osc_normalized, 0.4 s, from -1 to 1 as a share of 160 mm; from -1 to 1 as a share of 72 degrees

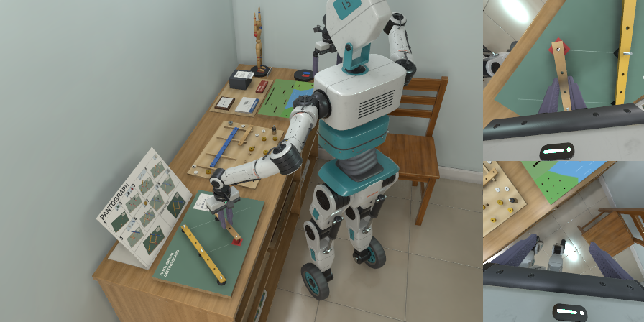R 417 -143 331, 0 0 -100, 0 -100 0, 128. L 29 634 62, 0 0 -100, -10 100 0, 21. Base. Camera -998 996 1344, 69 -31 -66, -47 -88 -8

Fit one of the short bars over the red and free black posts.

[0.000, 0.000, 0.000, 0.000, 0.000, 0.000, -1.00, -0.001, -0.002, -0.055, 0.000, 0.000, 0.000, 0.76, 0.000, 0.000, 0.000]
